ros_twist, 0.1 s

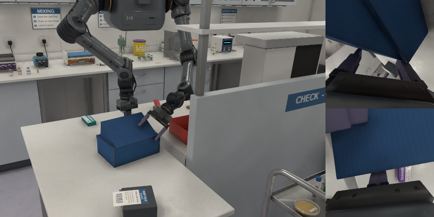R 329 -180 120, 8 1 -100, 13 -99 0, 0. L 463 -130 119, 22 -79 -57, 65 56 -52, 90. Base. Camera 1613 -672 725, -82 44 -36, 46 89 3

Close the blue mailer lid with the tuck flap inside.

right_twist: {linear: {x: 0.000, y: 0.000, z: 0.000}, angular: {x: 0.00, y: 0.00, z: 0.00}}
right_gripper: {position: 0.000}
left_twist: {linear: {x: 0.000, y: 0.000, z: 0.000}, angular: {x: 0.00, y: 0.00, z: 0.00}}
left_gripper: {position: 0.090}
cmd_vel: {linear: {x: 0.000, y: 0.000}, angular: {z: 0.00}}
